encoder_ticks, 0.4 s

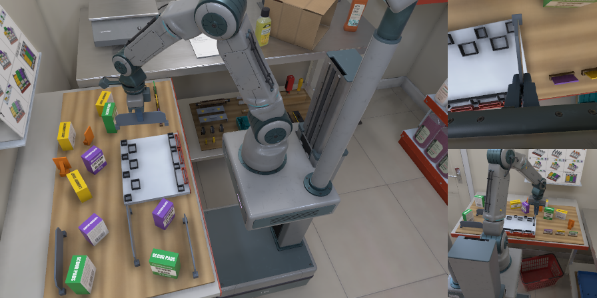R joints 1 19 -29 117 13 46 -34, 442 -188 134, 1 0 -100, -7 -100 0, 3. Torso joints 534. Base. Camera 379 640 918, -18 -62 -77, -97 23 4
2063,2270,1715,3381,2197,2573,1662,3,534,0,0,2048

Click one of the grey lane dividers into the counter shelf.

2087,2299,1749,3427,2221,2500,1589,0,534,0,0,2048
